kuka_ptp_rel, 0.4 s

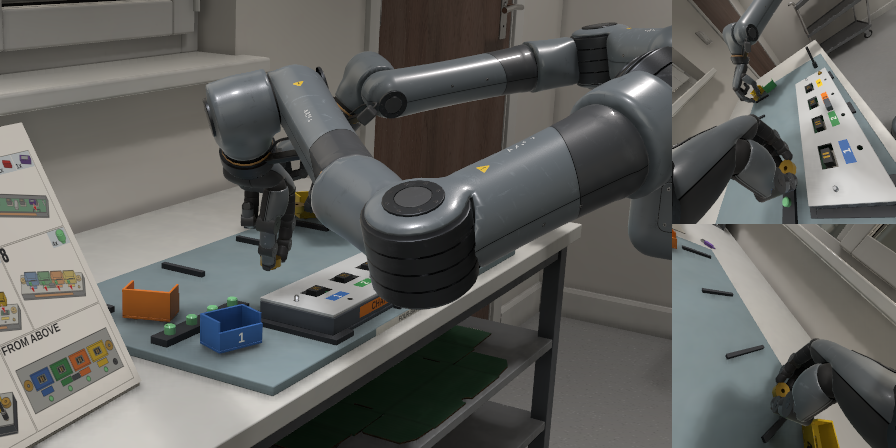R joints 69 58 -73 89 72 -44 25, 704 -165 61, 0 1 -100, 89 45 1, 18, tips 17 30 124, 25 64 125, 6 65 124, -13 40 60. L joints 34 62 -28 114 90 -71 -27, 543 173 88, 1 -1 -100, -32 95 -1, 17, tips 17 -29 124, 25 -63 125, 6 -62 124, -13 -40 60. Torso joints 511. Base. Camera -139 1297 476, 45 -85 -26, -88 -48 4

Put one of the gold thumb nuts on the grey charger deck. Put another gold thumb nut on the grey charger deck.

R: PTP_REL {A1 2.08, A2 4.75, A3 3.30, A4 14.01, A5 4.32, A6 -4.60, A7 -3.28}
R: GRIP(3.1)
R: SET_thumb({thumb_x -0.7, thumb_y 2.0, thumb_z -0.9})
R: SET_index({index_x 0.0, index_y -1.4, index_z -0.1})
R: SET_ring({ring_x 0.0, ring_y 1.0, ring_z -1.9})
L: PTP_REL {A1 -9.64, A2 7.17, A3 6.62, A4 7.17, A5 5.87, A6 1.33, A7 -5.13}
L: GRIP(2.3)
L: SET_ring({ring_x -0.1, ring_y -1.3, ring_z -2.5})
SET_base({forward 0.0, left 0.0, turn_left 0.04})
